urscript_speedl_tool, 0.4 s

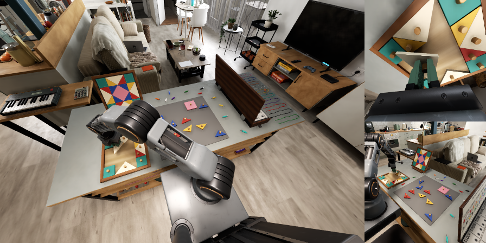R -387 652 319, -1 100 0, 99 1 -13, 12. Base. Camera 736, 0 81 59, 100 0 0

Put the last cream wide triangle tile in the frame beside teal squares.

speedl(in_tool([-0.149, -0.065, 0.057, -0.02, 0.01, 0.72]), a=5)
rq_move(255)
set_base([0.000, 0.000, 0.000])
